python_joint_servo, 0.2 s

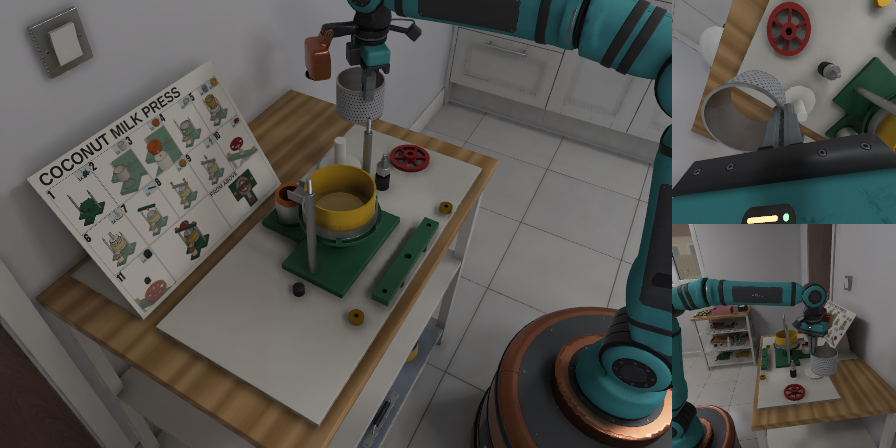R joints -4 9 86 0 84 -51, 750 51 186, 0 0 -100, -82 57 0, 3. Camera 183 838 792, 44 -53 -72, -77 -64 0
arm.servo_j([-0.075, 0.157, 1.510, -0.001, 1.473, -0.889])
arm.gripper.move(0.003)

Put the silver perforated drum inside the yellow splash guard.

arm.servo_j([-0.111, 0.162, 1.389, -0.001, 1.590, -1.193])
arm.gripper.move(0.000)
